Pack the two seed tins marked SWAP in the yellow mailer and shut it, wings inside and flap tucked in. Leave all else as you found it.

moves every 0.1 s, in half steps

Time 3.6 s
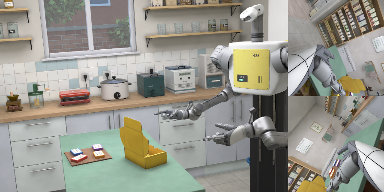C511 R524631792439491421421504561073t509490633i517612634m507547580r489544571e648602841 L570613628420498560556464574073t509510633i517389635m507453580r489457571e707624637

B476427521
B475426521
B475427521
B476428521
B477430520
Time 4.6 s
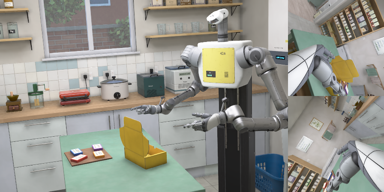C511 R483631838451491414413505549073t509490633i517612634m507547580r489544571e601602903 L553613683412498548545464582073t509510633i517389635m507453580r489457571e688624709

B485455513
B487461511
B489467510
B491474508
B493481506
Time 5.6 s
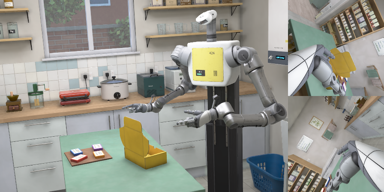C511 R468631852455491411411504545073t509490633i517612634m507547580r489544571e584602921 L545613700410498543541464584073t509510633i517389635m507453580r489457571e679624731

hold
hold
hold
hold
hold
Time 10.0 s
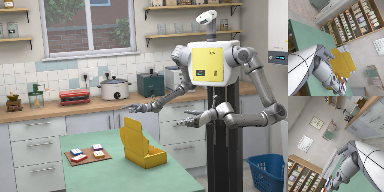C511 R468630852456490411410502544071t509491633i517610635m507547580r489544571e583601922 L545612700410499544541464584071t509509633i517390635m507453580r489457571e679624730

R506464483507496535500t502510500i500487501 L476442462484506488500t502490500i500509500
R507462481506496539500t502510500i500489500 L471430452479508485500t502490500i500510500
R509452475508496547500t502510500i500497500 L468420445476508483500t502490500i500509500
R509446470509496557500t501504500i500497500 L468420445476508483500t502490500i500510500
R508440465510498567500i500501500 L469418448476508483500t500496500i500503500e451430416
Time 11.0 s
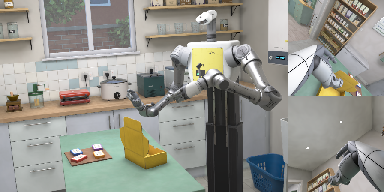C511 R471605835477471407458417536042t512510634i516591636m507547580r489543571e558612917 L529577674423541548547486587037t513486634i516413636m507453580r489457571e656590691

R494456456507512580500 L468418450476506483500
R491460457507512580500 L468418450477508484500i500499500
R488466455506514579500 L469420451477508484500
R486470454506514579500 L471422452476506485500
R484474453503514579500 L476434459480506487500
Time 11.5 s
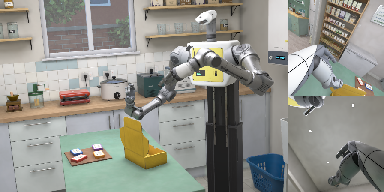C511 R469595823488465407525408531045t512509634i516593636m507547581r489544572e537618905 L520558661433561543552496585038t512487634i516411636m507453580r489457572e642567682

R483476452503514579500 L483452471485504491500
R479480450500516580500 L492474486491502495500
R478484451500516580500 L500488496
R477486450500514580500
R475488449498512579500
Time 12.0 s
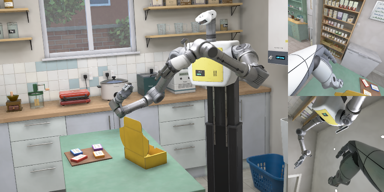C511 R464591811501462408582448523045t512509634i516593636m507547581r489544572e514617892 L518552656437567540554500584038t512487634i516411636m507453580r489457572e637560680

R472492450497510581500
R470494449496508580500
R469496448497508578500
R467496447497508578500e425450465
R467498447497506578500e424434479
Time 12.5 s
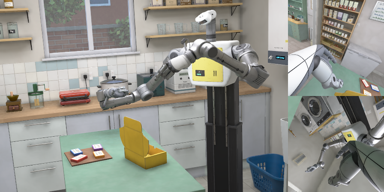C511 R456591797520465409598515516045t512509634i516593636m507547581r489544572e494608881 L518552656437567540553500584038t512487634i516411636m507453580r489457572e637560680

R464498447498502579500e428432479
R463500446498500579500e437438473
R462500444498500579500
R461500441499498577500
R460500440502498577500
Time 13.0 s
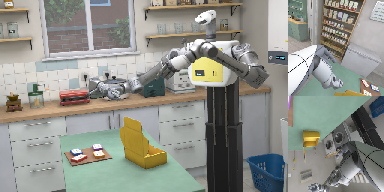C511 R447592785538481410571569515045t512509634i516593636m507547581r489544572e478593875 L518552656437567540553500585038t512487634i516411636m507453580r489457572e637560680

R458500439505496576500
R459500437508494575500
R457500436510494575500
R457500433511492573500
R456500430515492571500
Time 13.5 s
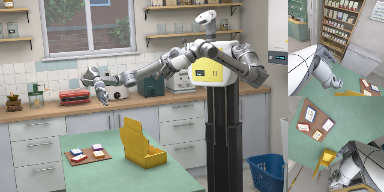C511 R434595767546517413506597523045t512509634i516593636m507547581r489544572e469579866 L518552656437567540553500585038t512487634i516411636m507453580r489457572e637560680

R455500428519492568500
R457500424522494568500e472454431
R456500423525494567500e477460423
R456498419528494565500
R456498419532494562500
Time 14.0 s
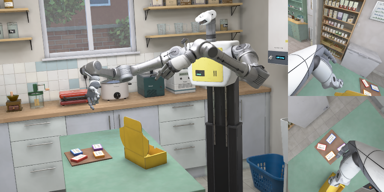C511 R420597749531557424451578539045t512509634i516593636m507547581r489544572e462567850 L518552656437567540553500585038t512487634i516411636m507453580r489457572e637560680

R456496414533496560500
R458496413535500557500
R459496414535502554500
R462496418535504550500
R466496425531504545500
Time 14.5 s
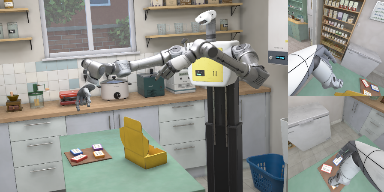C511 R406598729498585447423532555045t512509634i516593636m507547581r489544572e462556822 L518552656437567540553500585038t512487634i516411636m507453580r489457572e637560680

R474496435526506537500
R480498445522506533500
R483498455519506526500
R492498471511502516500e530480432
hold
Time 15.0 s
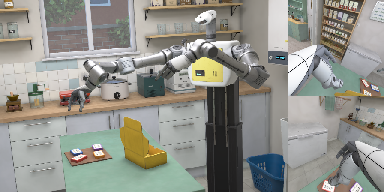C511 R398597717475590465420501561045t512509634i516593636m507547581r489544572e469549800 L518552656437567540553500584038t512487634i516411636m507453580r489457572e637560680

hold
R506500501
L502498504
hold
hold
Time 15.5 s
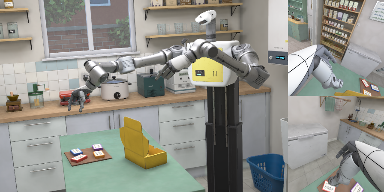C511 R398597717474590465420501561045t512509634i516593636m507547581r489544572e469549799 L518552656437567540554500584038t512487634i516411636m507453580r489457572e638560680

R506498501
R510496504 L505498503
hold
hold
R503498502
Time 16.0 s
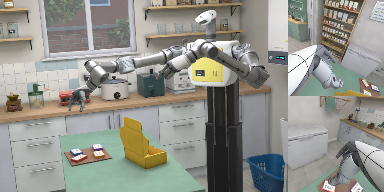C511 R399597717474590465420501560045t512509634i516593636m507547581r489544572e469549800 L518552656437567540554500584038t512487634i516411636m507453580r489457572e638560680

hold
hold
R503504502 L503504502e489512503
R503512502e507516485 L503512502e489520503
R502524504e507528485 L503526502e489530503
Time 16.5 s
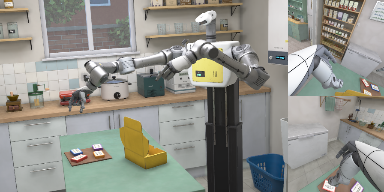C511 R399599716474590465420501560045t512509634i516593636m507547581r489544572e469550800 L518553656437567540554500584038t512487634i516411636m507453580r489457572e638562680

R503532502e508536486 L502534501e490536501
R503542502e508544486 L501544503e492544502
R503552502e508548486 L501552503e494548501
R502550504e508548486 L503550502e494548501
R502540504e506542487 L503540502e493544500
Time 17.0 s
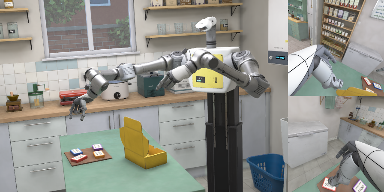C511 R399611716475590465420501561045t512509634i516593636m507547581r489544572e469561800 L518565656437567540554500584038t512487634i516411636m507453580r489457572e638573681

R503536502e506542487 L503538502e490544501
R503542502e507546485 L503544502e492548502
R503544502e508548486 L503544502e492546502
R503540502e507542488 L502540501e492540502
R502532504e506536487 L501534503e493536500
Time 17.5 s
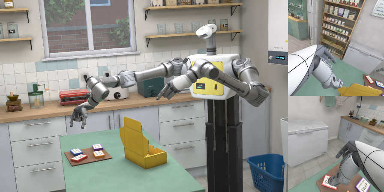C511 R399622716475590465420501560045t512509634i516593636m507547581r489544572e469572799 L518576656437567540554500584038t512487634i516411636m507453580r489457572e638584681

R502536504e506540487 L502536504e493540500
R502540504e506544487 L502540504e493544500
R503546502e508548486 L503546502e492548502
R503538502e507542488 L502540501e492542502
R503534502e506538487 L502536501e492538502
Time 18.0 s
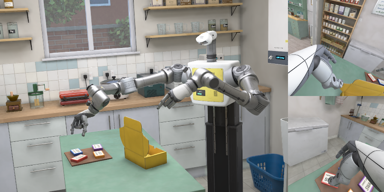C511 R399632716475590465420501560045t512509634i516593636m507547581r489544572e469583799 L518587656437567540553500584038t512487634i516411636m507453580r489457572e638595681

R503532502e506538487 L503534502e493538500
R502538504e506542487 L503538502e493542500
R503540502e506544487 L503540502e492544502
R503540502e507542488 L502540501e492544502
R503536502e506540487 L501536503e493540500
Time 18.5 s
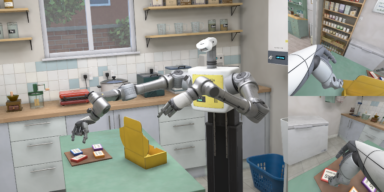C511 R399643716475590465420501560045t512509634i516593636m507547581r489544572e469593799 L518597656437567540554500584038t512487634i516411636m507453580r489457572e638605681

R502538504e506542487 L502540504e493542500
R502538504e506544487 L503540502e493544500
R503542502e507546488 L503544502e493546500
R503542502e506546487 L502542501e492544502
R503536502e506540487 L502536501e492540502
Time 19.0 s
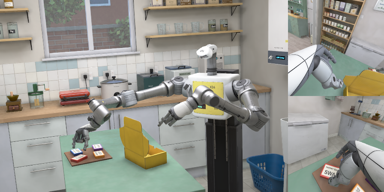C511 R399654716474590465420501561045t512509634i516593636m507547581r489544572e469604799 L518608656437567540554500584038t512487634i516411636m507453580r489457572e638616681

R503526502e506534487 L502524501e491532499
R503514502e505524489 L502514504e491522499
Le493512500
L503498502
R502498504
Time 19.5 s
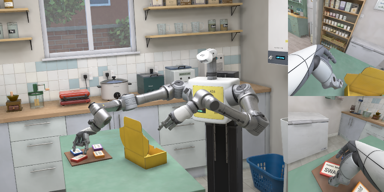C511 R399657716474590465420501560045t512509634i516593636m507547581r489544572e469609800 L518612656437567540554500584038t512487634i516411636m507453580r489457572e637621680

hold
hold
R500516500
R498534499499502502500i500499500e513504475
R497544498t501503500i500495500e515500472
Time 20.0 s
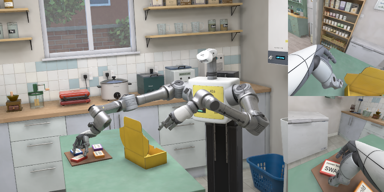C511 R399662716474590465421501561045t512509634i516593636m507547581r489544572e470610798 L518612656437567540553500584038t512487634i516411636m507453580r489457572e637621680

R496538500e515502472
R499522502i500495500
Rt501503500i500495500
R503498502i500495500
Ri500495500
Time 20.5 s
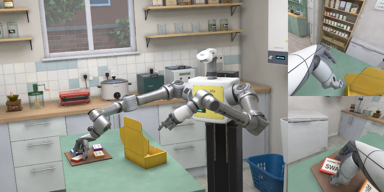C511 R398667716474590465421501561037t512513634i516585636m507547581r489544572e471610797 L518612656437567540554500584038t512487634i516411636m507453580r489457572e637621680

Rt501503500i500495500
Ri500495500
Rt500501500i500497500
Rt500509499i501490498m500500497r500500497
R502496504t501517498i502483496
Rt501520498i502481496m500500496r500500497
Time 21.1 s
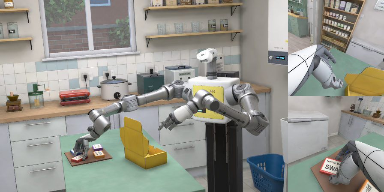C511 R398667716474590465421501561033t513514634i517580635m507547578r489544569e471610796 L518612656437567540554500584038t512487634i516411636m507453580r489457572e637621680

Rt501522497i502480496m500500497r500500497
R502496504t501522497m500500497r500500497
Rt501521497m500500497r500500497
Rt501521496m500500497r500501497
R503496502t501521496m500500497r500501497
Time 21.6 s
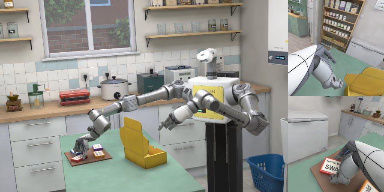C511 R398667716474590465421501561032t513515634i517580635m507547573r489544564e471610797 L518612656437567540554500584038t512487634i516411636m507453580r489457572e637621680

R503492502t501521496m500500497r500501497
R503480502t501521497i502479495m500500497r500501497
R502460504t501521497m500501497
R505446508t501521497r500501499
R505444515501502498500t501521497r500501499
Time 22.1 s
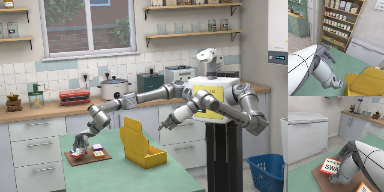C511 R398659717473590465421501561033t513515634i516580635m507548568r489546561e469607798 L518612656437567540554500584038t512487634i516411636m507453580r489457572e637621680

R508452540500506496500t501521497
R518464574500512493500t501521497
R523480608500518488500t501521497
R526496626501522487500t501521497
R533506629502522485500t501521497
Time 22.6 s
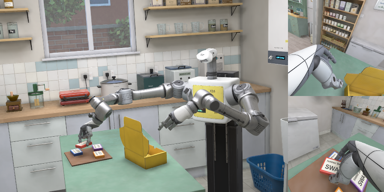C511 R403653739476592468430506571033t513515634i516580635m507548568r489546560e462603817 L518612656437567540554500584038t512487634i516411636m507453580r489457572e637621680

R547508618504520486500t501521497
R567504593505518489500t501521497
R593498567505516491500t501521497
R616490534503512495500t501521497
R632486504504508498500t501521497e502470485 Le493500500
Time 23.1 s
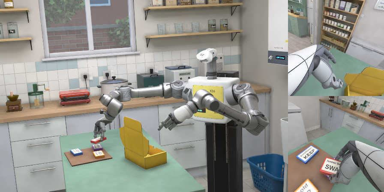C511 R424653757477593473441509580033t513515634i516580635m507548568r489546560e459601835 L518612656437567540554500584038t512487634i516411636m507453580r489457572e637621680

R636484481506504499500t501521497e506446452
R635480464506502501500t501521497e513430430
R633478453506500501500t501521497e522430408
R631476447505500503500t501521497e532428395
R628476441505500503500t501521497e544430384
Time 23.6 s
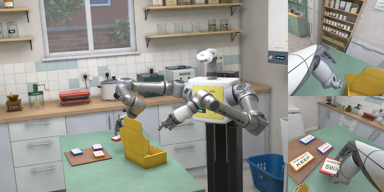C511 R457649746474594476441504581033t513515634i516580635m507548568r489546560e462585819 L518612656437567540554500584038t512487634i516411636m507453580r489457572e637621680

R627478435505500503500t501521497e558426376
R620480428505502503500t501521497e574424372
R609480422503504502500t501521497e589430371
R585484416502506501500t501521497e594444382
R553490415501508498500t500521497e588464399
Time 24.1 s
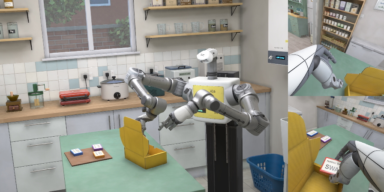C511 R481645729471593480443500582033t513515634i516580635m507548568r489546560e481567789 L519612656437567540554500584038t512487634i516411636m507453580r489457572e637621680

R522496415501512498500t500521497e575492417
R502500417498512499500t500521497e559520428
R496508434497510498500t500521497
R495516462t500521497
R498516487498502499500t500521497
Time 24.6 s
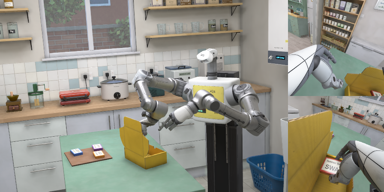C511 R483646711470594483451500587033t513515634i516580635m507548568r489546560e494569773 L519612656437567540553500584038t512487634i516411636m507453580r489457572e637621680

Rt500521497
Rt500521497
Rt500521497
Rt500521497
Rt500521497
R499498502t500521497
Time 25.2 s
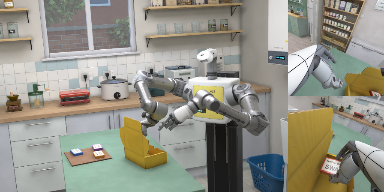C511 R483648710470594483451500587033t513515634i516580635m507548568r489546560e494570773 L519612656437567540554500584038t512487634i516411636m507453580r489457572e637621680

R496498502t500521497
Rt500521497
Rt500521497
R500498504t500521497
Rt500521497
R501500503t500521497
R501514503t500521497
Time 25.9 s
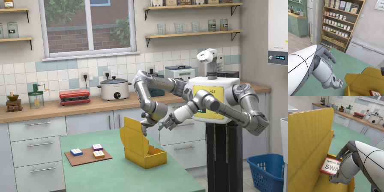C511 R483648710470594483451500587033t513515634i516580635m507548568r489546560e494570773 L519612656437567540554500584038t512487634i516411636m507453580r489457572e637621680

R501530506t500521497
R501550506t500521497
R501562506t500521497
R500564504t500521497
R500556504t500516498i502484497
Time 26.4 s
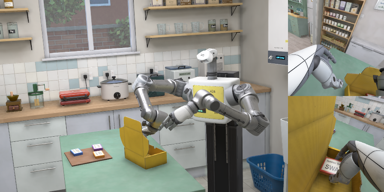C511 R483661711470594483451500587033t513515634i516580635m507548568r489546560e493578771 L519612656437567540553500584038t512487634i516411636m507453580r489457572e637621680

R500542504t500505499i501495499
R501530506t500499500i500501500
R502514504
hold
Rt500499500i500501500
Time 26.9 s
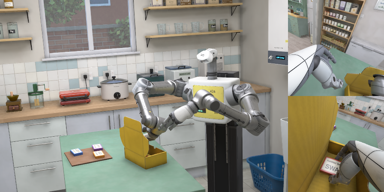C511 R483668711470594483451500587036t512513634i516582635m507548568r489546560e493582770 L519612656437567540554500584038t512487634i516411636m507453580r489457572e637621680

Rt500498500i500503500
Rt499494500i500509500m500499503r500499503
Rt499496500m500500506r500499506
Rt500499500m500500506r500499506
R501490503t500502500m500500507r500499506
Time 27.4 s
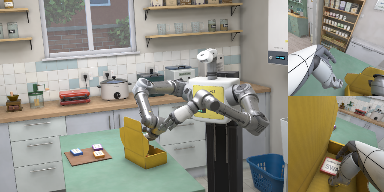C511 R483668711470594483451500587044t512509634i516591635m507548574r489545566e493582770 L519612656437567540554500584038t512487634i516411636m507453580r489457572e637621680

R501470503m500499506r500499505
R498444503t500499500i500503500r500499504
R495422509500498500500t500499500m500500502
R486416522498490499500i500502500
R468424548497474498500
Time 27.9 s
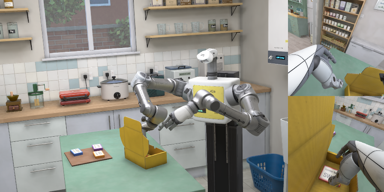C511 R481652713472594481447501585045t512509634i516593635m507547580r489544571e491573774 L519612656437567540554500584038t512487634i516411636m507453580r489457572e637621680

R446442572497458498500
R429462592496448495500
R416478601496442495500
R402492597494440494500e428474667
R392502588491440495500
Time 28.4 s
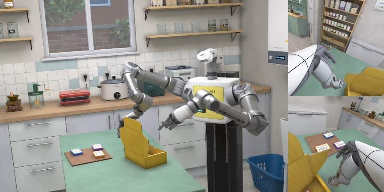C511 R461645735489593466413508549045t512509634i516593635m507547580r489544571e473559810 L518612656437567540554500584038t512487634i516411636m507453580r489457572e637621680

R381512575491444495500
R375518566490448496500
R371524557488452497500
R373526553487454499500e484542610
R383524557483454501500e492540596
